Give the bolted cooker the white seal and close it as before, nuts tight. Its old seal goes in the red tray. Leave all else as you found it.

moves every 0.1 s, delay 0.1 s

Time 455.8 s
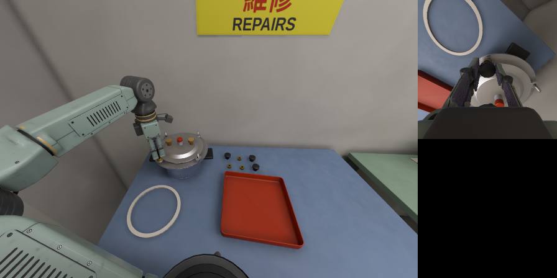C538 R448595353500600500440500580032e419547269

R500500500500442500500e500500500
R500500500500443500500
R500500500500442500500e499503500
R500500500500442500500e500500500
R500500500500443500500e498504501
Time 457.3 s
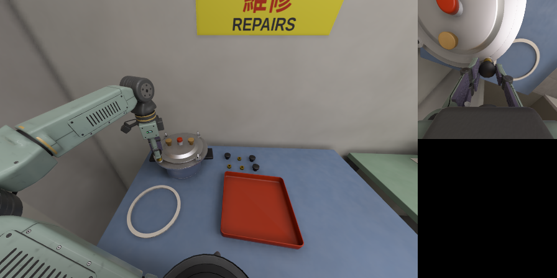C538 R448595353500600500537500407032e419547269

R500498500
hold
hold
R501490499
R503481498500503500500
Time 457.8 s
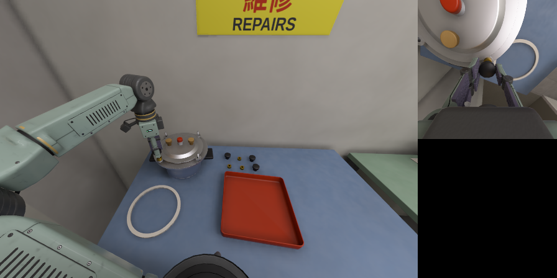C538 R448594353500600500538500407032e419547269

R513478493500515500500
R526482487500528500500
R541488479500535500500
R552494473500536500500e499505504
R559498468499537500500
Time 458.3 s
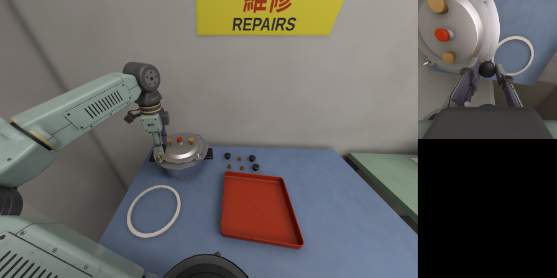C538 R458585348500600501506501400032e420545269

R559501468499536500500
R556502470499536499500
R551504473499536499500
R543514478499536499500
R536528482499536499500e501524526
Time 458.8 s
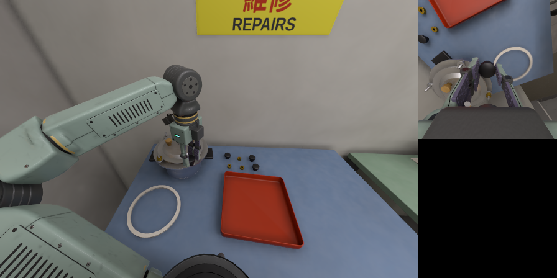C538 R487586333499600501444500417032e421547275

R526545487499535499500
R518557491499535499500e497526513
R510565494500536499500e496526506
R505564497500534500500e494534507
R502559499500528499500
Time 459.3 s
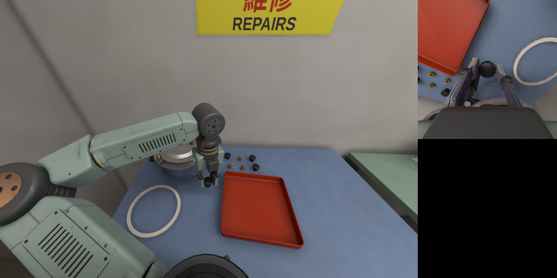C538 R499609326499600499406499467032e420559284

R501549500500519500500
R500533500501509500500
R500521499501504500500
R499512500
R499507500
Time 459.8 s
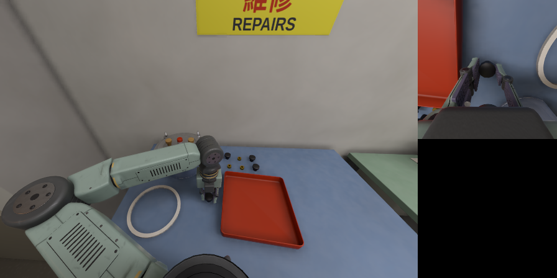C538 R500632326500600500400500497032e419573287

hold
hold
R500502500500499500511
hold
hold
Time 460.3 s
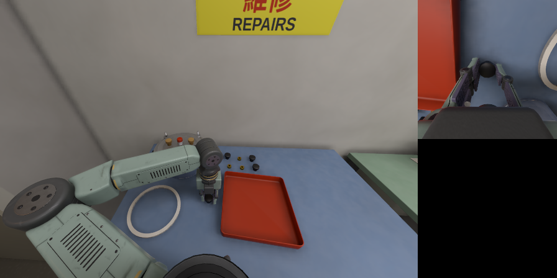C538 R500633326500600500400500497033e419574286

hold
R500497500
R500489500
R500479500500501500490
R500466500500504500500
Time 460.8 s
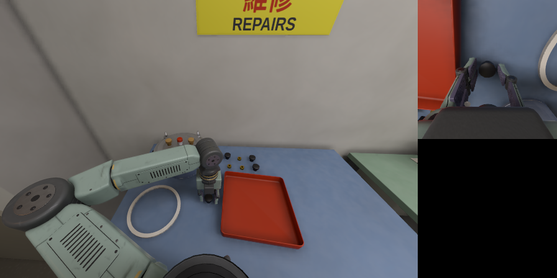C538 R500632326500600500400500497043e419573286

R499456501500508500500
R498446502500511500500
R496441502499512500500e505468495
R491439505499512500500e505464490
R485444508500513500500e504473490
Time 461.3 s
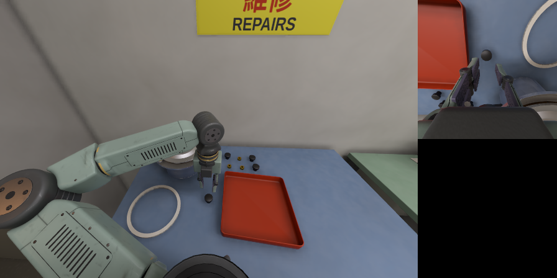C538 R499608327500600500401500511033e420561285

R477455512500513500500e500484488
R470469516499513500500e498486484
R462484521499513501500e496491483
R454493524500513501500e495493480
R448499527500513500500e494501484
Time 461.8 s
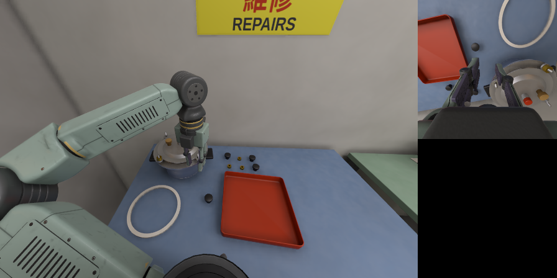C538 R486588333500600500406500533033e420552277

R445500529500512500500e496496484
R445501530501512500500e498498491
R447502528501513501500e497505497
R455506523501513501500e498507501
R465510519500512501500e500499499
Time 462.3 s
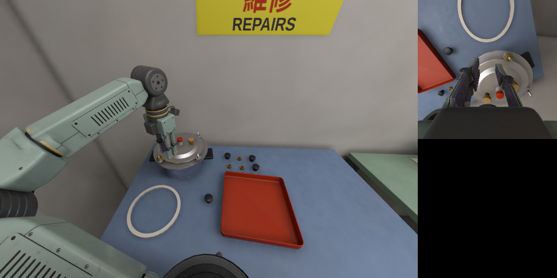C538 R459588348501600500416501554033e418552271

R478511512501510501500e501496498
R489510506501507501500
R496509503
R499506501
R500503500
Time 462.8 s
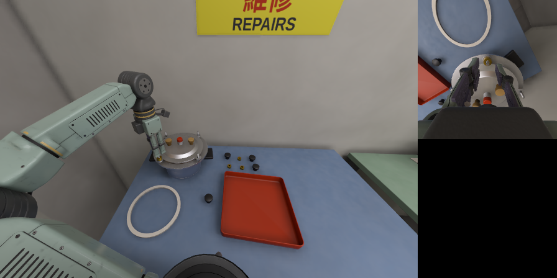C538 R448592353500600500425500566033e417553271

R500501500
hold
hold
R500509500
R501518500
R500521500
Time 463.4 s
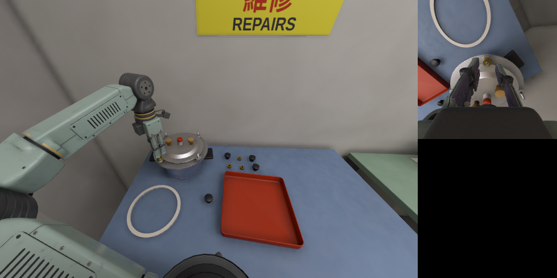C538 R448594353500600500425500566033e417553271

R500516500
R500510499
R500507500
R500503500
R500501500
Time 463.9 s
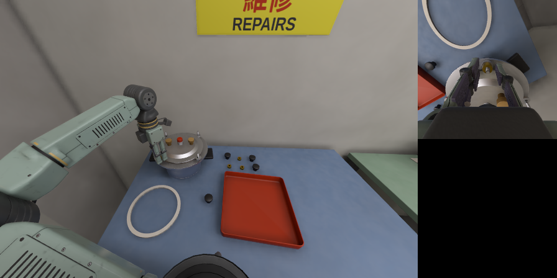C538 R448602353500600500425500566033e416557271

R500500500500500500480
R500500500
hold
hold
hold
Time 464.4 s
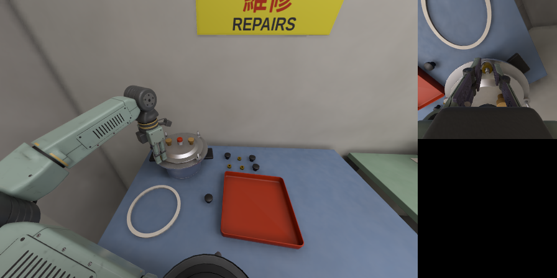C538 R448602353500600500425500566021e416557271

hold
hold
R500500500500500500504
hold
hold
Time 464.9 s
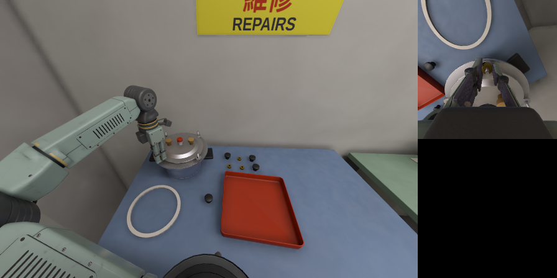C538 R448602353500600500425500566020e416557271

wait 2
R500493500
R500486500
R500478500
R501475499500503500500
R506475495500514500500
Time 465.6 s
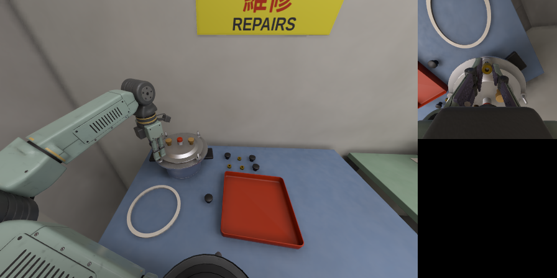C538 R448596353500600500425500566020e417555271

R512479488500526500500
R524485476500536500500e499496491
R534492466499540500500e499490483
R543497457499541500500e498494483
R548499453499542500500
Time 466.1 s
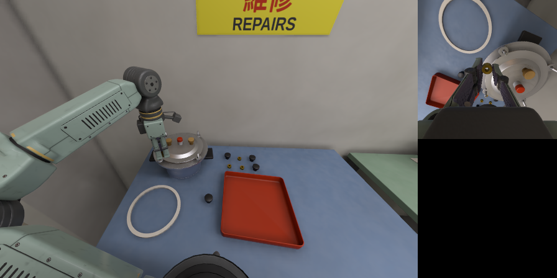C538 R459588342499600500470499595020e417551267

R546501454499541499500e496506493
R543503457499541499500e499498493
R538512463499541499500e498505499
R531524470499541499500e498510503
R523543478498541499500e495518504
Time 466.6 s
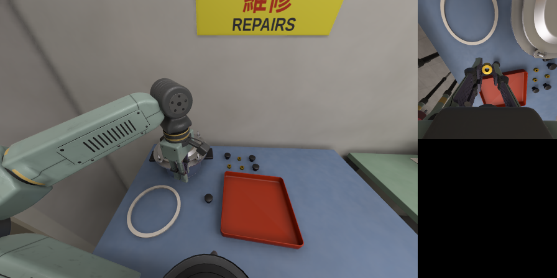C538 R481591321499600501542499591020e416551263

R516558483499542499500e493534508
R510565490499540499500e490547510
R506567495500540499500
R502559498500532500500
R501550499501524500500
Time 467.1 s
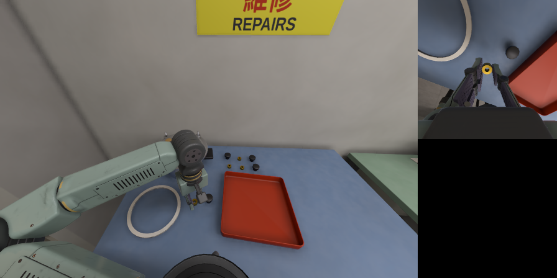C538 R488621314500600499591500540020e412570266

R500537500501514500500
R500522500
R500512500
R500507500
R499503500
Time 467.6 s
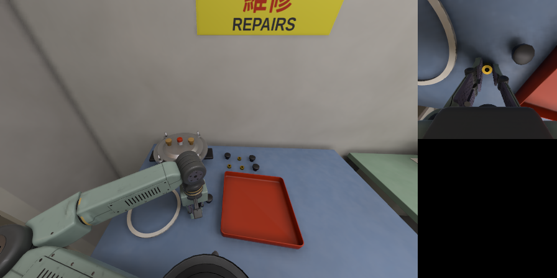C538 R488636314500600500597500524020e411581266

hold
hold
R500501500500500500510
hold
R500501500
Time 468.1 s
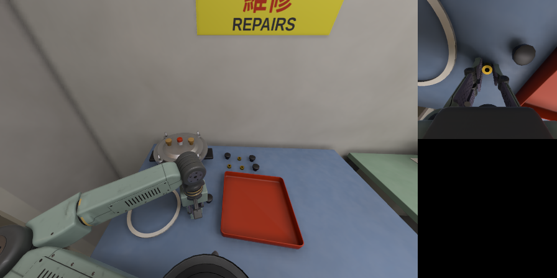C538 R488636314500600500597500524023e411581266

hold
R499495500
R499485500
R500471500500500501507
R501458500500501500500
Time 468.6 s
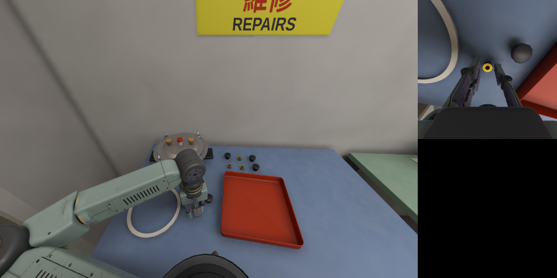C538 R487632314500600500597500524030e411580266

R500447500500502500500e503467500
R499439501499502500500e505452495
R498436503499502500500e508453496
R497434507500503500500e510454494
R494439512500503500500e512456493
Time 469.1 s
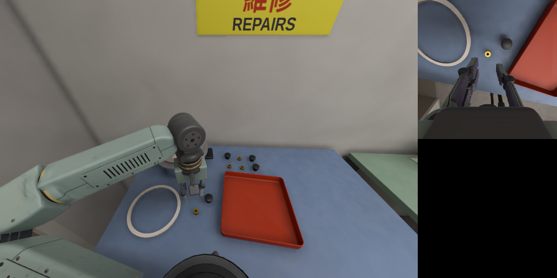C538 R487606315500600500598500522037e413561266

R490448519499503500500e511466499
R485459528499503500500
R480475536500503500500
R476490543500502500500
R472497550500502500500
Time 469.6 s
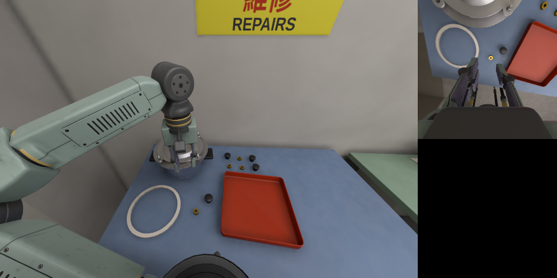C538 R481582326500600500599500516037e418548267

R468500557500502500500e507504526
R467501559501503501500e509503527
R467501559501503501500e511503529
R468501557501503501500e513503531
R470503554501502501500
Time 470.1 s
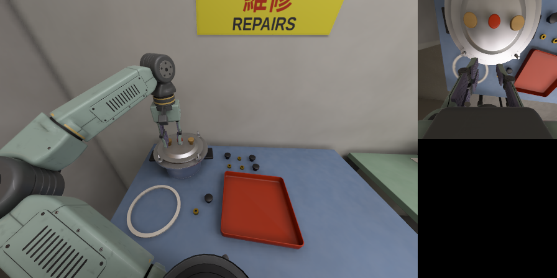C538 R464581356501600499599500511037e422550281

R475507545501502501500
R482510531502502501500
R489512519502502501500
R494511509
R498508503
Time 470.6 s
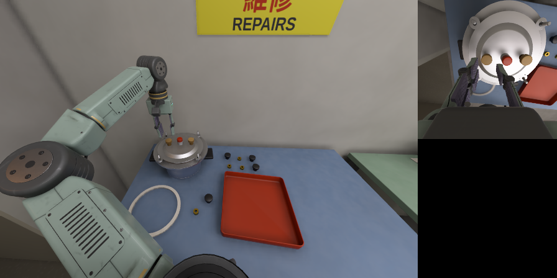C538 R455586374500600500600500507037e427553293

R500505501
R500503500500500500500
hold
hold
hold
R500510500
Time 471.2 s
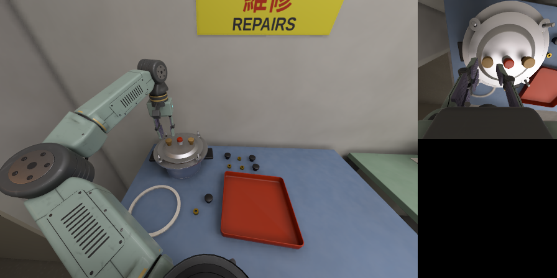C538 R454587374500600500600500507037e427554293

R500520500
R500523500
R500518500
R500512500
R499508500
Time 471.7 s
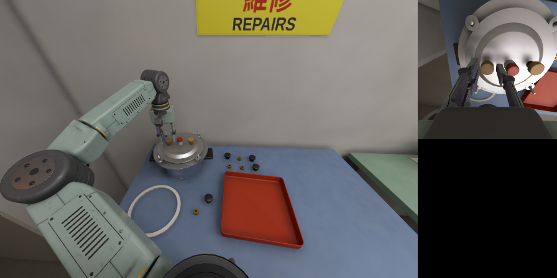C538 R454596374500600500600500507037e425558292

hold
R500501500
hold
R501500500500500500479
hold
R500500500
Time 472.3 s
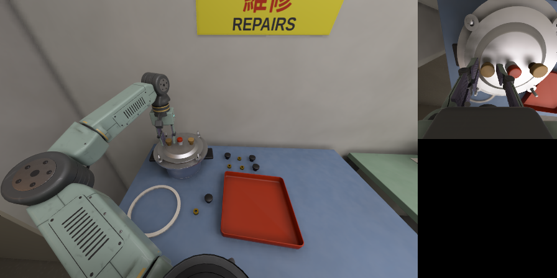C538 R454597374500600500600500507034e425559292

hold
hold
hold
hold
hold
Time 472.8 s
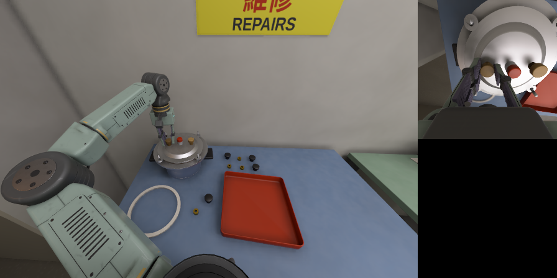C538 R454597374500600500600500507027e425559292

hold
hold
R500494500500500497500
R500486500501500494500
R500476500501500494500
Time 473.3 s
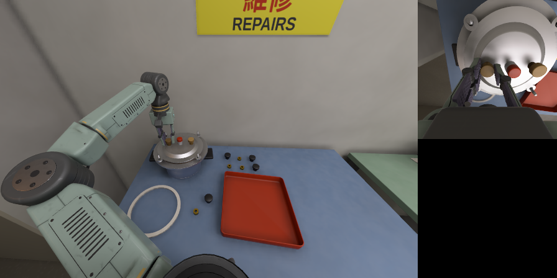C538 R454597374502600500600498507027e425559292

R500467499
R502463499
R505463498
R513469496
R522477493
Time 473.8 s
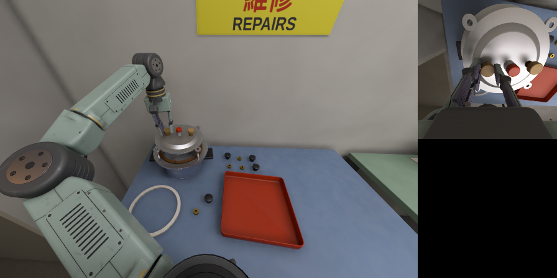C538 R455581373505600500600495507027e427553292

R534487489
R543492486
R550495483
R553496482
R553497482
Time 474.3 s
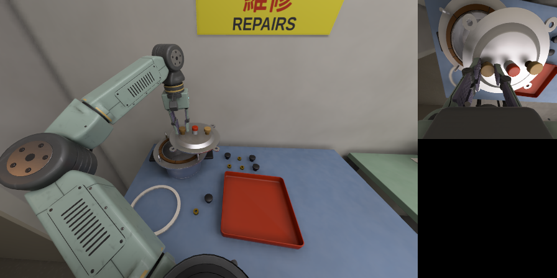C538 R476577367505600501600495508027e430549294

R554498482e511492509
R554498483e513491511
R554497482e515490512
R555497482e518490515
R554497482e520490515
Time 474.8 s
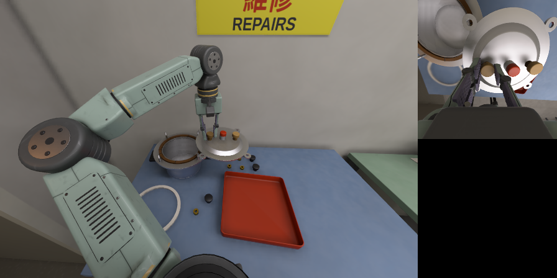C538 R503577358504600501600495508027e436545299

R555497482e523490517
R554498482e525493518
R555497482e528502526
R555498482e531504527
R555497482e533498522
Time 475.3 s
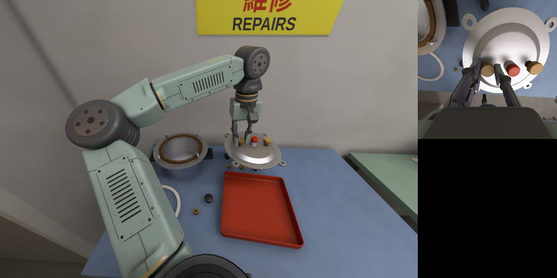C538 R532577349504600501600496508027e449541309

R554497482e537500522
R553496483e539504523
R555498482
R554498482
R554497482e546506518
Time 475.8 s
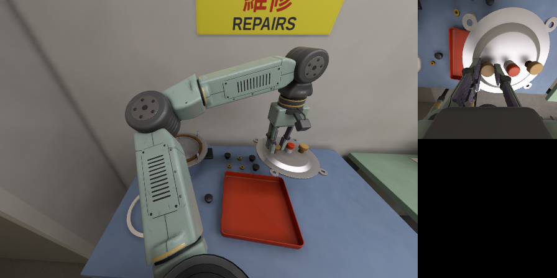C538 R560577340504600500600496508027e469540321

R554497483e548508516
R554498483
R550497483
R547496483
R539499487
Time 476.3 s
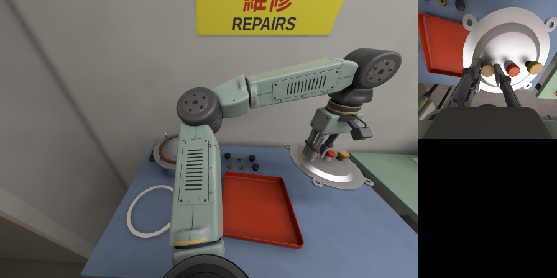C538 R587577331504600500600496508027e495540327

R532503491
R525511493
R520522494
R515535495
R510544497
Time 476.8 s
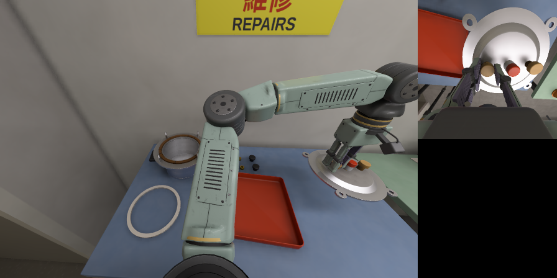C538 R602585326505600501600495507027e510542327

R505551498
R502553499
R500552500
R499550500
R499545500
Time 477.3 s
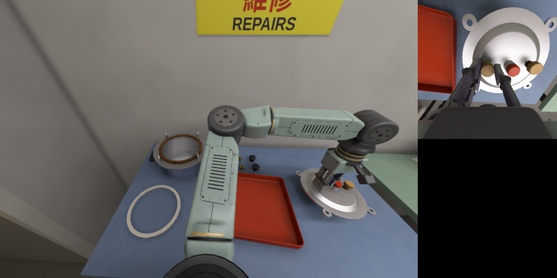C538 R604610325505600501600495507027e511553331

R499536500500500499500
R500524500500500501500
R499516499500501502500
R500509500500501502500
R498506500499500504500
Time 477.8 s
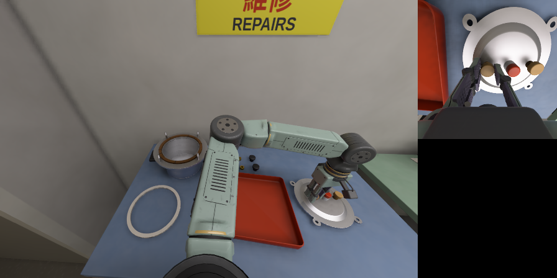C538 R604628325504600501600496507027e512562334

R499503500
R499500500500500503500
hold
hold
R499502500500500501510
